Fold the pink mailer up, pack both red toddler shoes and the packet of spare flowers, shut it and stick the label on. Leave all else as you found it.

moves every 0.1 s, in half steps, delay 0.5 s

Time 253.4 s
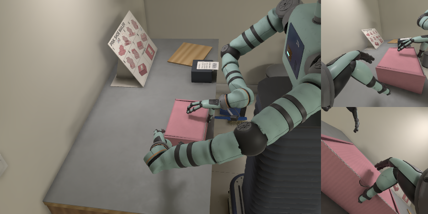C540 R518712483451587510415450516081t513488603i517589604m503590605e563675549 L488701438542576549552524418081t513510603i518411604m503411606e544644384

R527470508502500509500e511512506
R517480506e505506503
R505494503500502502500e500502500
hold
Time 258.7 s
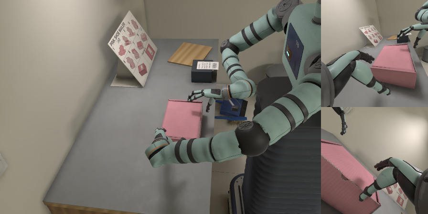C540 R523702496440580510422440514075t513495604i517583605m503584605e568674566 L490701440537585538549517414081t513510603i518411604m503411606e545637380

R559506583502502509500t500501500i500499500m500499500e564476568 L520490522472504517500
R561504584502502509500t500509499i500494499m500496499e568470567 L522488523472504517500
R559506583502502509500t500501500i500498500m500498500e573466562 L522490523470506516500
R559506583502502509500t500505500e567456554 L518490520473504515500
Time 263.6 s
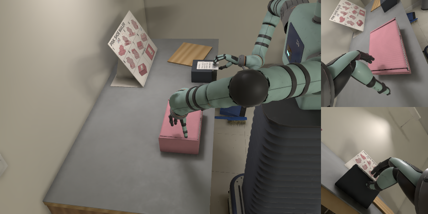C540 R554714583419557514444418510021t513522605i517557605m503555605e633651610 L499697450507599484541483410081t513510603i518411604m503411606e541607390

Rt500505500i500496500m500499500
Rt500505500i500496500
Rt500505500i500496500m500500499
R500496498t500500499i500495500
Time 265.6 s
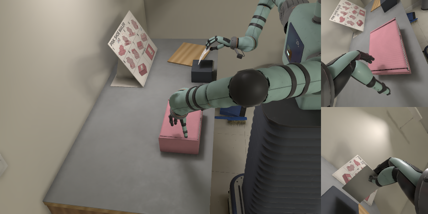C540 R543687585419558514443418510000t513537603i517545604m504546604e628629614 L499697450507599485541483410081t513510603i518411604m503411606e541607390

hold
hold
hold
hold
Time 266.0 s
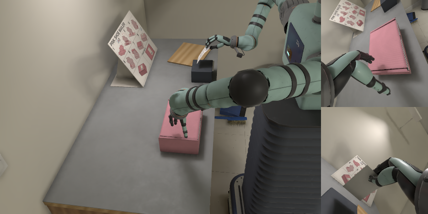C540 R543687585419557514444418510000t513537603i517545604m504545605e628629614 L499697450507599484541483410081t513510603i518411604m503411606e541607390

hold
hold
hold
hold
hold
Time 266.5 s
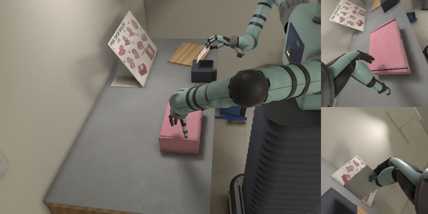C540 R543687585419557514444418510000t513537603i517545604m504545605e628629614 L499697450507599484541483410081t513510603i518411604m503411606e541607390

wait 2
R484496456
R467494414 L504496499
R461494400e464592489
R461494398e453594480
R462494396e445598468
R464494397e443596460
R463494399e437592448
R463494399e433586439
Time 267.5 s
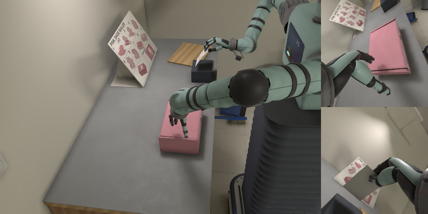C540 R538686573419557514444418510000t513537603i517545604m504545605e623642613 L499697450507599484541483410081t513510603i518411604m503411606e541607390

R463494399e432576431
R463494399e432566423
R463494401e435556417
R463496401e438548414
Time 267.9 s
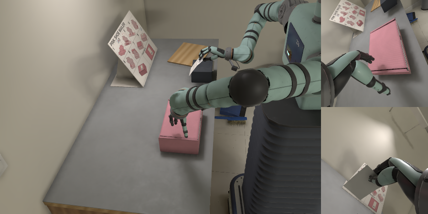C540 R530686554419557514444418510000t513537603i517545604m504545605e614659607 L499697450507599484541483410081t513510603i518411604m503411606e541607390

R463496401e439536410
R463494401e443526409
R463494401e447518408
R463496401e452510407
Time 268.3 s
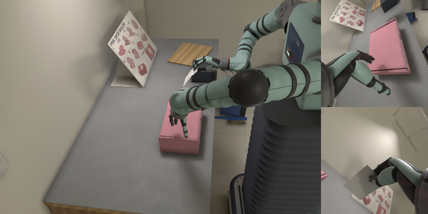C540 R520685529419557514444418510000t513537603i517545604m504545605e596680587 L499697450507599485541483410081t513510603i518411604m503411606e541607390

R465496403e456502407
R467494410e462496415
R481496445
Rt500512495i500492497
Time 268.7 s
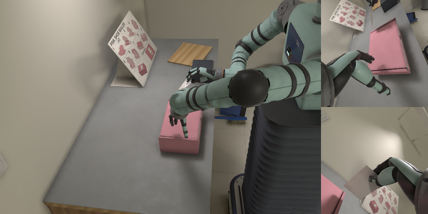C540 R512685509419557514444418510000t513537603i517545604m504545605e586686571 L499697450507599485541483410081t513510603i518411604m503411606e541607390

R502498502500498500500
hold
hold
hold
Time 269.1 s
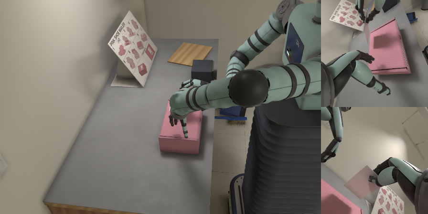C540 R503684486419557514444418510000t513537603i517545604m504545605e575687548 L499697449507599485541483410081t513510603i518411604m503411606e541607390

R502498502
R501498504 L502498502
hold
hold
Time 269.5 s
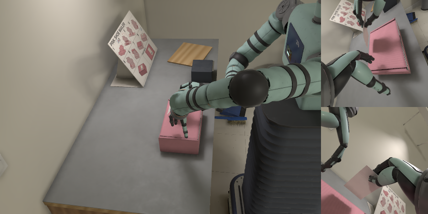C540 R503684485419557514444418510000t513537603i518545605m504545605e575687548 L499697450507599485541483410081t513510603i518411604m503411606e541607390

hold
hold
hold
hold
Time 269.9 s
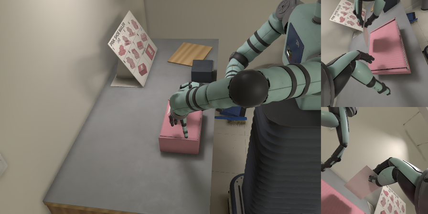C540 R503685485419557514443418509000t513537603i518545605m504545605e575687548 L499697450507599485541483410081t513510603i518411604m503411606e541607390

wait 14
R504520501
R506542499 L502496509
R515544499500498502500 L501500545
R525544497499498504500 L500504582
R531546498501500506500e519514498 L501508594
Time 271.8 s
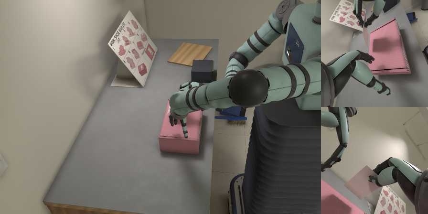C540 R503685486419557514444418510000t513537603i518545605m504545605e575687548 L499697450507599485541483410081t513510603i518411604m503411606e541607390

R535546497501500506500e519514496 L504512589
R529542496501500506500i500493497m500494497e520512494 L508522573500500502500
R521538496501500504500 L509528555
R511522498 L509524528
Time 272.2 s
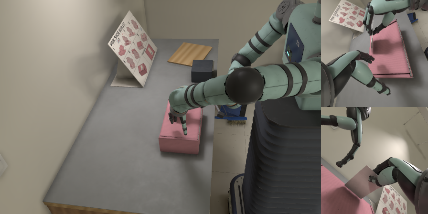C540 R505693485418556513444417509000t513537603i518545605m504545605e578689548 L499698456508599485541483410081t513510603i518411604m503411606e540607393

L505518507
L502514500
L504512501
R502498500500500502500 L516508499e502482523
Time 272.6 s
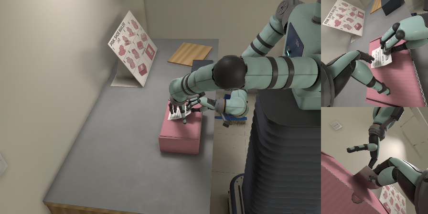C540 R511704484416552514449415509000t513537603i518545605m504545605e583692547 L499702474507598484541482410081t513510603i518411604m503411606e535609410

R502498500e501496496 L527504495e505462538
Re498504502 L532504494e507464538
L532504494m502501500e506474532
L522510494e502492519
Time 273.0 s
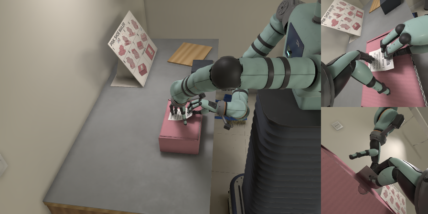C540 R511706484416552514449415508000t513537603i518545605m504545605e584693546 L500707477507599485541483410081t513510603i518411604m503411605e533612415

L511514496m503503501e497510514
L509514498m502504501
L507514497m502504502
Lm503505502
